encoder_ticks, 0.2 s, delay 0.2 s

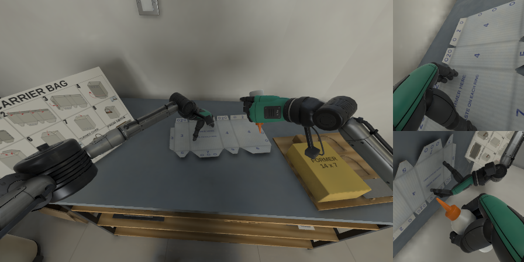R joints 29 51 -15 123 57 -52 -80, 577 -199 193, 90 -11 -43, 2 98 -20, 4, tips 14 32 123, 21 53 124, 4 49 122, -12 54 120, -28 88 110. L joints 74 14 -70 64 58 -53 5, 642 -34 26, 0 0 -100, -74 67 0, 96, tips 15 12 123, 21 -106 124, 4 -107 125, -13 -107 122, -28 -105 102. Torso joints 195. Base. Head 0 34. Camera 169 0 495, 71 0 -70, 0 -100 0
2375,2623,1880,3443,2696,1453,1135,4,14,32,123,21,53,124,4,49,122,-12,54,120,-28,88,110,2885,2208,1256,2782,2709,1450,2100,96,15,12,123,21,-106,124,4,-107,125,-13,-107,122,-28,-105,102,195,0,0,2048,2047,2435

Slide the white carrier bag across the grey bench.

2376,2623,1880,3443,2697,1452,1135,0,16,45,121,20,43,120,4,49,123,-12,52,120,-27,89,109,2873,2201,1254,2765,2703,1468,2093,96,16,13,123,21,-106,124,4,-107,125,-13,-107,122,-28,-104,102,196,0,0,2048,2046,2435
